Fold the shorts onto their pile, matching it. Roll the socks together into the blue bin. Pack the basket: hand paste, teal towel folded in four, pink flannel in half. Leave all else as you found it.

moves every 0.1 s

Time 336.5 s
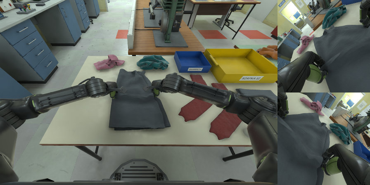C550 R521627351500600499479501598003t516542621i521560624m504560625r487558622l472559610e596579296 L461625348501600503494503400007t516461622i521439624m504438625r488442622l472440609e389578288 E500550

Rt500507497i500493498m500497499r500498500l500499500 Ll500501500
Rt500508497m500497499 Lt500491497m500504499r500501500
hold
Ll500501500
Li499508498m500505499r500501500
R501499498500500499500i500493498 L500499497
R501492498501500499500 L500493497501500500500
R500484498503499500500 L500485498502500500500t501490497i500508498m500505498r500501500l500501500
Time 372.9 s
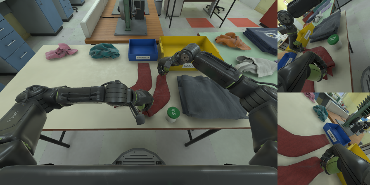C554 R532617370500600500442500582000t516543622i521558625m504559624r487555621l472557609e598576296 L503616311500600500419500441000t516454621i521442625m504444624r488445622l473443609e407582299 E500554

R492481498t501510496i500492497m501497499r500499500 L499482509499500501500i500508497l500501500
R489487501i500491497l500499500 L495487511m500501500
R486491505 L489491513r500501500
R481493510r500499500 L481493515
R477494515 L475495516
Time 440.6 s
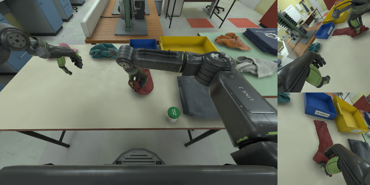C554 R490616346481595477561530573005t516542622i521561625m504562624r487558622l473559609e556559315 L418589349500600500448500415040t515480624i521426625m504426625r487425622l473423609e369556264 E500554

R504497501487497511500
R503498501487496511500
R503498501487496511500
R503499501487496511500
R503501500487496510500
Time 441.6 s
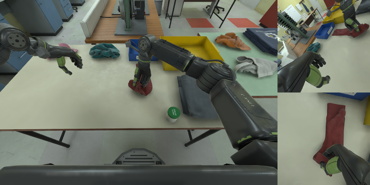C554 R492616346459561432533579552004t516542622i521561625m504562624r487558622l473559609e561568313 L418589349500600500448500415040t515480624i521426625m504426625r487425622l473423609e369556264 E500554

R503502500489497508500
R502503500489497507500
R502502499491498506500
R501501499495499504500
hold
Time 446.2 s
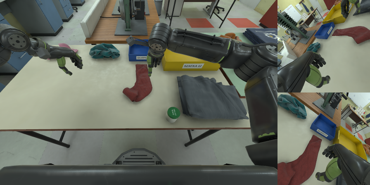C554 R512598357498599488510512599063t515507624i521586626m504586625r487587622l472589609e582550310 L418590349500600500448500415040t515480624i521426625m504426625r487425622l473423609e369556264 E500554

R507495495506496499500
hold
R501499499500500500500
R500499499
R499499498500501500500
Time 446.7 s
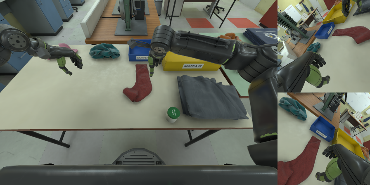C554 R513597357499600492508508599063t515507624i521586626m504586625r487587622l472589609e584550309 L418590349500600500448500415040t515480624i521426625m504426625r487425622l473423609e369556264 E500554

R493502495502505499500
R485505491503509499500
R480506488504512499500
R479507487504514498500
R478509486505515498500
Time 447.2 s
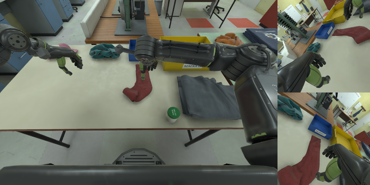C554 R504601352500600498528502596063t515507624i521586626m504586625r487587622l472589609e574551313 L418590349500600500448500415040t515480624i521426625m504426625r487425622l473423609e369556264 E500554

R478510486505516498500
R477511484505516498500e461503507
R477512482504516498500e458495505 Le500501500
R476513480504517498500e456494503
R476513480504517498500e454504500
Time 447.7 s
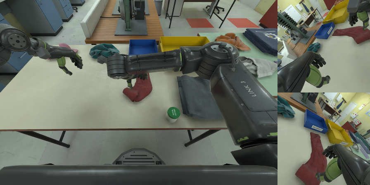C554 R491607343505600506556492583063t515507624i521586626m504586625r487587622l472589609e553551316 L418590349500600500448500415040t515480624i521426625m504426625r487425622l473423609e369557264 E500554

R480515482503516498500e460514497
R486517486502515498500e467516496 Le500499500
R493521492502510499500
R499524496501504499500
R501523499e497518497
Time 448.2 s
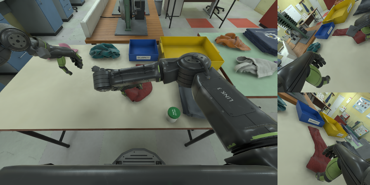C554 R486618339509599509570487571063t515507624i521586626m504586625r487587622l472589609e539559314 L419590349500600500448500415040t515480624i521426625m504426625r487425622l473423609e370556265 E500554

R501524499e498524496
R501516499e499517497
Re499506499
hold
hold
hold
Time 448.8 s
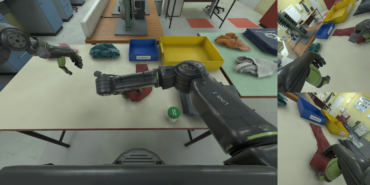C554 R486624339509599509569487571063t515507624i521586626m504586625r487587622l472589609e539565313 L419589349500600500448500415040t515480624i521426625m504426625r487425622l473423609e370556265 E500554

R501500499
R501502500500501501500
R501502500
R501502499
R501499499
Rt501500500
hold
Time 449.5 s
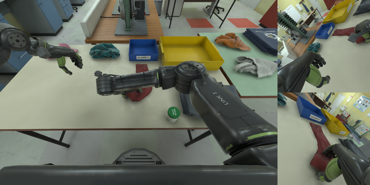C554 R486625339508599508570488570063t515507624i521586626m504586625r487587622l472589609e539566313 L418590349500600500448500415040t515480624i521426625m504426625r487425622l473423609e370556265 E500554

hold
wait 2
R500499499500499500500t500502500r500494500l500494500
R500499498501499499500t500507500i500497500m500498500
R500499498t501513500i500494500m500497500
Rm500496500r500498500l500498499
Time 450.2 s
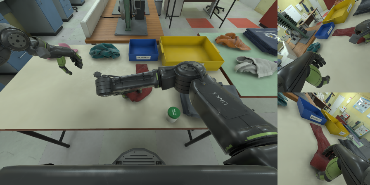C554 R485624338509599509569487571056t515513624i521583626m504584625r487581622l472583609e538566313 L419590349500600500448500415040t515480624i521426625m504426625r487425622l473423609e370556265 E500554

R500500499501500499500t501515498i500492499m500494499r500496500l500497500
R500499498t500515497i500490499m501492499r500494500l500495500
R500499498501500499500t500513497i500490499m501492499r500493500l500494500
R500499498t500509498i500492499m500492500r500493499l500493500
R499499498502500499500t500506499i500494499m500493500r500493499l500493500
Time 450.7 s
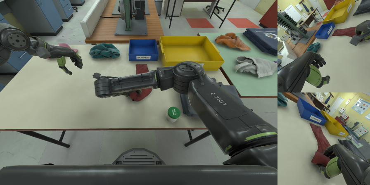C554 R485625338511599511569485571024t516533621i521570624m504574624r487574622l472576609e537566313 L419590349500600500448500415040t515480624i521426625m504426625r487425622l473423609e370556265 E500554

Ri500495499m500494500r500494500l500494500
R500499498501500499500t500503500i500496500m500495500r500495500l500495500
R500499498502500498500t500503500i500496500m500496500r500496500l500496500
R500499498t500504500i500496500m500496500r500496500l500496500
R500499498502500499500t500505499i500496499m500496499r500496500l500496500e495495500
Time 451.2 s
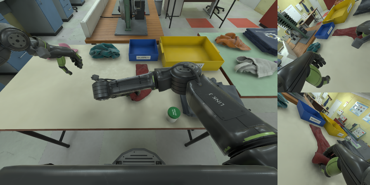C554 R485625338514598514569481570013t516537621i521564624m504567624r487566621l472568609e535566312 L419590349500600500448500415040t515480624i521426625m504426625r487425622l473423609e370556265 E500554

R500500498502500498500t500505499i500496500m500496500r500496500l500496500e495493500
R499500497t500505499i500496500m500496500e493496499
R499499498501500499500t500505499i500496500r500498500l500498500e494497499
R500499498502500498500t500506498i499495498m500496499r500497500l500497500e495496499
R500500498502500498500t500507498i499494498m500496499r500497500l500497500e494496499
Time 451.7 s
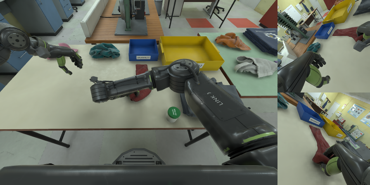C554 R484625337517597517568476570006t516541621i521561624m504563625r487562622l472563609e532563312 L419589349500600500448500415040t515480624i521426625m504426625r487425622l473423609e370556265 E500554

R500499498502500498500m500496499r500497500
hold
R501499499l500499500
Rt501507498i500493499m500496499r501498500
hold
Ri500493498l500499500
Rt501509497i500492498m500496499r500498500l500498500
Rm500495499
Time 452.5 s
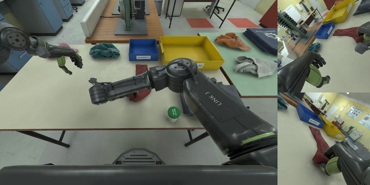C554 R484624337518597519567474569005t516541622i521561625m504561625r488558622l472559609e531563312 L419589349500600500448500415040t515480624i521426625m504426625r487425622l473423609e370556265 E500554

hold
Rr500498499l500499500
Rt501510496i500492497
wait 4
R501493500497499504500
R502487501493499507500e518500504
R504485502491499509500e520502504
